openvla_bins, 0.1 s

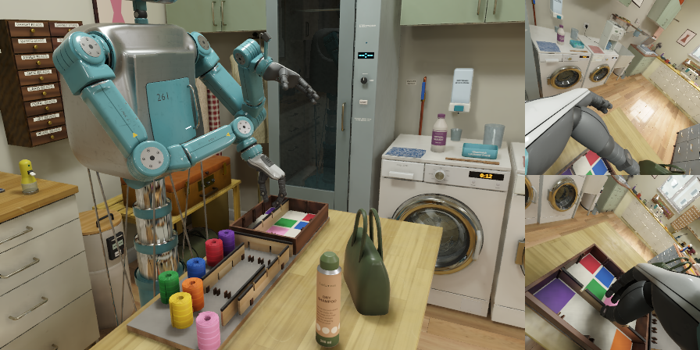R 24 72 1249, -5 94 35, 89 20 -41, 18, tips 15 33 124, 21 66 127, 4 65 127. L 111 -242 1237, 35 67 -65, -79 -16 -59, 96, tips 15 12 123, 21 -106 124, 4 -106 125. Base. Camera 551, -2 -95 -31

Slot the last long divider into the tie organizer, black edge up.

128 128 110 126 129 125 37 128 128 128 128 128 128 128 127 127 128 128 128 128 128 128 255 128 128 128 128 128 128 128 128 128 128 128 128
